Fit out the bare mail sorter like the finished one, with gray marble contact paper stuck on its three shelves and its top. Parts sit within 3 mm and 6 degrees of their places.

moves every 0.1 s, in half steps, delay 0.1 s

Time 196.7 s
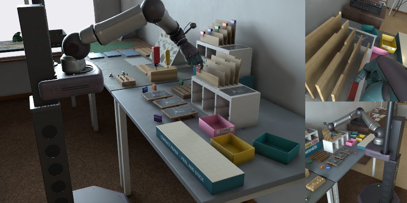C521 R558601636538591515536500407020t515523624i515571625m507545563r490543556l478542551e500528575

Rt500502500i500498500
Rt500499500i500501500
Rt500497500i500503500
Rt500495500i500505500
hold
Rm500499503r500498502l500499502
Rt500498500m500499507r500499503l500499503
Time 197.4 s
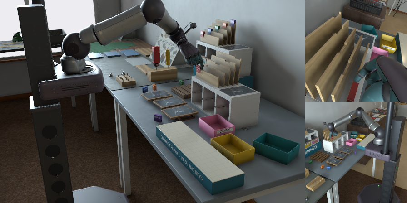C521 R558601636538591515536500407027t515518624i515576625m507545563r490543556l478542551e500528575

R499498498i500501500m500498507r500498507l501498506
R497480499m500500506r500499504l501499503
R497460499500498500500m500500505r500497504l500499502
R496454500496490500500r500498503l500500502
R491462504489480500500r500499503
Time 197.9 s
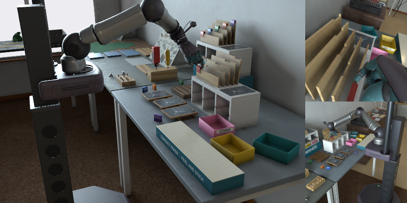C521 R558598636538591515536500407029t515516624i515577625m507543572r490541562l478540555e500526574

R481478512485470500500r500501503
R474490520482462499500l500500502
R466500527482458499500e490480498
R459506532480456500500e492484501
R452512535481456501500l501499501
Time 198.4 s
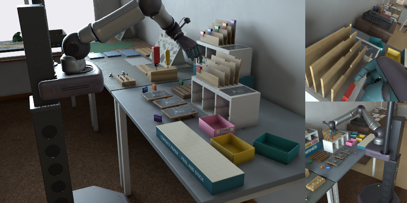C521 R554593639536593513555491417029t515516624i515577625m507543574r490540566l478540558e497521574

R449516539481456501500
R448520541483456501500
R449522543483456501500
R445526545483456501500
R445528545483456501500
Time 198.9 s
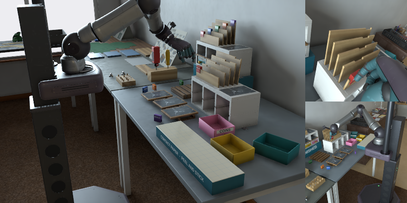C521 R544596648531594511578481440029t515516624i515577625m507543574r490540566l479539559e496519576

R443530545483456501500
R443530545485456500500e499500518
R441532546485456500500e501502517
R441534546483456501500
R441534546483456501500
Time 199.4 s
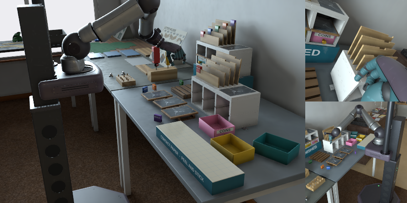C521 R532602658528596509593476471029t515516624i515577625m507543574r490540566l479539559e496520581

R442534548483456501500
R441534546485454500500
R441534546486454502500
R441536546486456502500e501508523
R441536546483456501500e501510528
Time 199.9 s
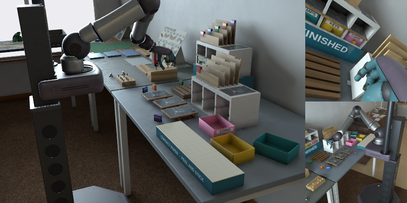C521 R520609668525597505597475506029t515516624i515577625m507543574r490540566l479539559e496521588

R441536546483456501500
R441536546485456500500
R443536545485456500500
R442538544483456501500
R442538544484456502500
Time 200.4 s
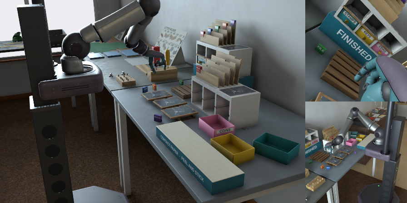C521 R507617678524597501589478539029t515516624i515577625m507543574r490540566l479539559e497524595

R444538543484456502500e496510528
R445538540484456502500e498512527
R447538539484456502500e496512528
R450538536484456502500e496510526
R454540534484456502500
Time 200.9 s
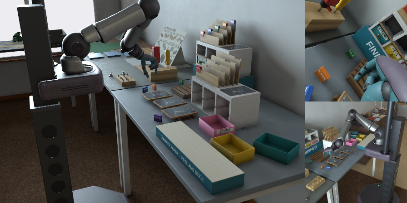C521 R496625687523597496572486568029t515516624i515577625m507543574r490540566l479539559e496528603

R460542528484456502500
R464544524484458504500
R475538517486464504500
R484532509491472504500
R493520503494482502500
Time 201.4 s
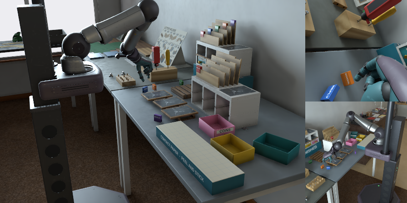C521 R488633693523597491548497588029t515516624i515577625m507543574r490540566l479539559e495531608

hold
R499504498
hold
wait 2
R498508496500508500500t500497500i500503500
R497518497500516500500e500512511
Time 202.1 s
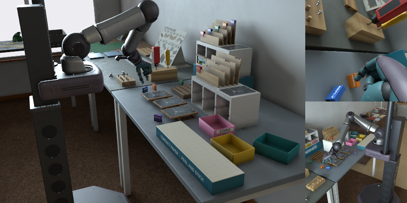C521 R487636694522597490541500591029t515516624i515577625m507543574r490540566l479539559e495532609

R497530497500526500500
R495538498500528500500
R494546496500524500500
R497546497
R498534496502506499500
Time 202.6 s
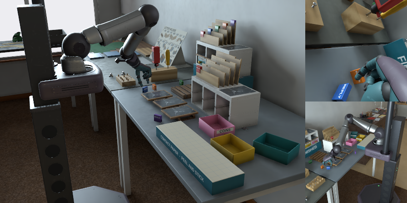C521 R486642694520597487554500584033t514513624i515580625m507543574r490540566l479539559e495538614

hold
hold
hold
Rt501506500i500495500
hold
Ri500495500
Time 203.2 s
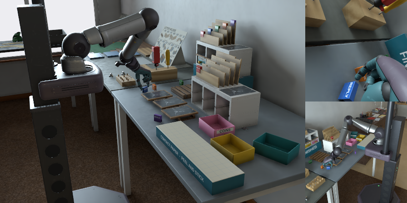C521 R486646693520597487557499582032t515514624i515579625m507543574r490540566l479539559e495541615

Rt500504500i500495500
Rt500503500i500495500
Rt500503500i500495500
Rt500503500i500495500
Rt500501500i500498500
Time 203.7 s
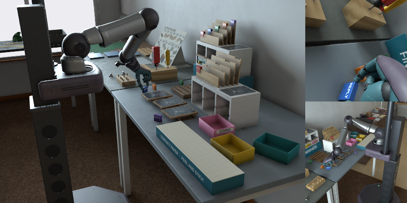C521 R486646693520597487556499583021t515521624i515571626m507543574r490540566l479539559e495541615

Rt500506499i501494499m500500499r500500498l500500499
Rt500508498i501492498m500500497r500500497l501500497
R499498498
R499480498t501509498i501491498m500500497r500500497
R501460497500498500500t501509499m500500497r500500497l501500497e500462478
R514438488503490501500m500500497e505444450
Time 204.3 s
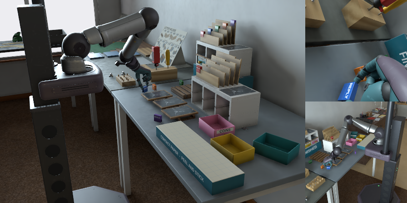C521 R486644694520597487556499583020t515521624i515570625m507543570r490540563l479539557e495541615

R530426474508480503500m500500497r500500497e511432417
R554418458514472503500m500500497r500500497l500500498e514426384
R569418443518466501500e511424359
R581422434520466500500m500500497r500501498l500501498e502430350
R586426430519466499500e491432352
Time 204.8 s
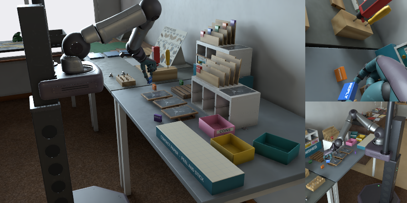C521 R495628687520598498542493591020t515522624i515570625m507543566r490540559l479539553e498529598

R587428429517468499500e475432367
R588430426514470498500m500501499r499501499l500501499
R587430427512472497500
R587432427510472498500
R587432427507472497500m500501499r500501499l500501499
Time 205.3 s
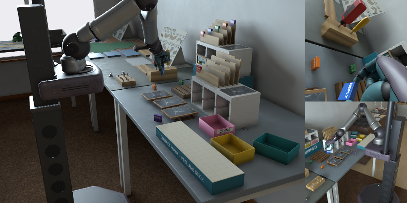C521 R514613673521597513520483596020t515522624i515570625m507544563r490541557l479541551e494516571

R587432427505472496500
R586432425501474497500
R586434425497474497500
R586436425493474499500
R588438426490474498500
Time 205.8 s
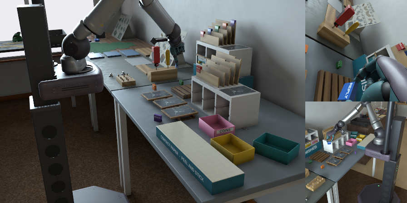C521 R533598658520596519501481598021t515522624i515570625m507545563r490542556l478542551e481500571

R590444426487474499500
R592448425482476499500
R595456426480476500500
R597462425478474498500
R597478427476474499500
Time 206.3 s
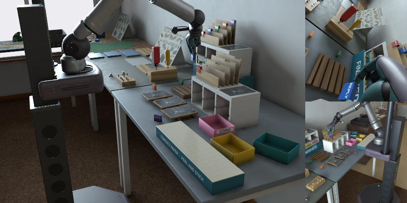C521 R553587643518598512482491598021t515522624i515570625m507545563r490542556l478542551e481500573

R593494431475474502500
R573516446479476502500
R550530464484478502500
R525528481
hold
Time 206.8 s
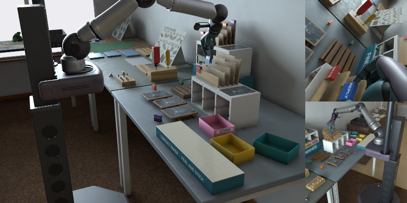C521 R569588630516599500465505593021t515522624i515570625m507545563r490542556l478542551e492514578

hold
R499502498499500498500
hold
hold
R496514502497500497500
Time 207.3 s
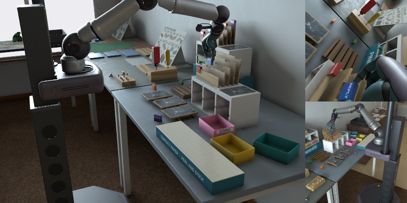C521 R570589630516599499464507593021t515522624i515570625m507545563r490542556l478542551e494516579

R494526502493500494500
R494532502491500495500
R494528502
R496522502
R494518502
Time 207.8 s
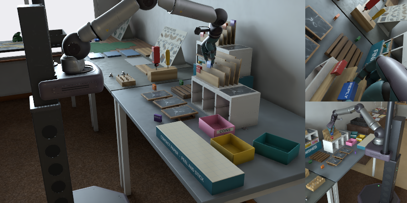C521 R570593630519598495464511593021t515522624i515570625m507545563r490542556l478542551e494516580

R494512502504500500500
R496508502510502502500
R498506496515502505500
R500506494519502505500
R494506492518502501500
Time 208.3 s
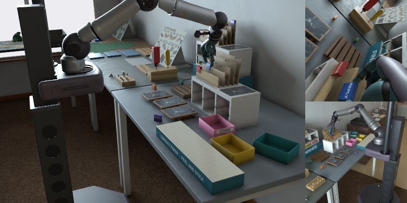C521 R569596631517599500464506593021t515521624i515570625m507545563r490542556l478542551e495517579

R490506491513500495500
R486504493507500491500
R486504493504500488500
R491504493503500492500
R493502494502500495500
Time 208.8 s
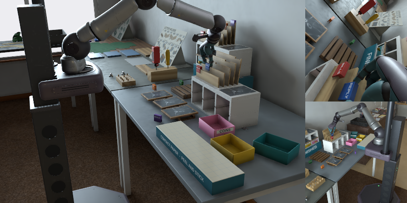C521 R568596630521597508465500594021t515522624i515570625m507545563r490542556l478542551e493515573

R498502496t502510499r500501499e495492504
hold
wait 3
Rt501504499i500496499
Rt500499500i500499500
Rt500498500i500502500
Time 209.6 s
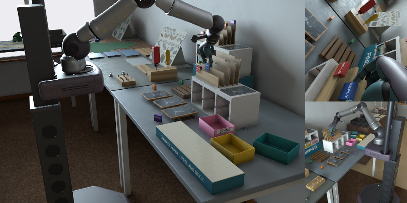C521 R568596629523597508465500594022t515521625i515571625m507545563r490543556l478542551e492514573

Rt500496500i500504500
Rt500494500i500507500m500499503r500499502l500499501
Rt500494500m500499507r500498506l500498505
R497500499t500495500i500503500m500499508r500498506l500499504
Rm500499507r500497504l501498504
R497490499t500499500m500500505r500500505l501499504
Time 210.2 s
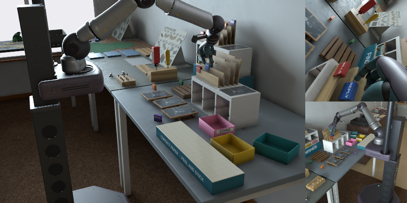C521 R568596629522597508465500594031t515515625i515578625m507544569r490541560l478540554e492514573

R497470499t500501500r500500504l501499504
R495454509t500502500
R489448526501502497500
R479462554502504495500r500500501l500500501
R470486584503504492500m500500501
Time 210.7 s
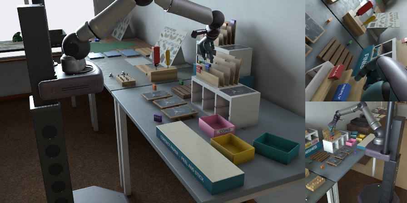C521 R567590630523597509465500594031t515515625i515578625m507544573r490540565l479539559e491511573

R463510604505504491500
R461528614505504491500
R460540616503504492500
R460546616503504492500
R461552614503504492500
